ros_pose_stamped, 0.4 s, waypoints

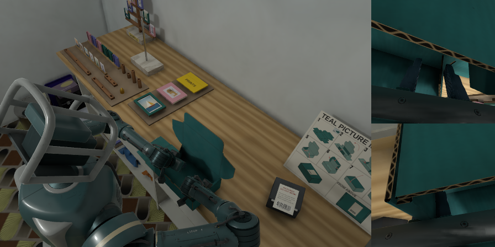R 471 -120 875, 53 3 -85, -4 100 1, 9. L 466 73 886, 56 15 -81, -25 97 0, 40. Base. Camera 11 -520 1941, 44 53 -73, 77 -64 0
right_pose: {position: {x: 0.4712, y: -0.1202, z: 0.8752}, orientation: {x: -0.018, y: 0.961, z: 0.008, w: 0.276}}
right_gripper: {position: 0.0090}
left_pose: {position: {x: 0.4664, y: 0.0728, z: 0.8856}, orientation: {x: -0.121, y: 0.944, z: 0.038, w: 0.303}}
left_gripper: {position: 0.0397}
base: {forward: 0.0000, left: 0.0000, turn_left: 0.000}

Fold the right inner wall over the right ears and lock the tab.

right_pose: {position: {x: 0.4720, y: -0.1196, z: 0.8652}, orientation: {x: -0.017, y: 0.959, z: 0.011, w: 0.281}}
right_gripper: {position: 0.0000}
left_pose: {position: {x: 0.4979, y: 0.0579, z: 0.8998}, orientation: {x: -0.025, y: 0.978, z: 0.003, w: 0.208}}
left_gripper: {position: 0.0395}
base: {forward: -0.0001, left: 0.0001, turn_left: 0.000}
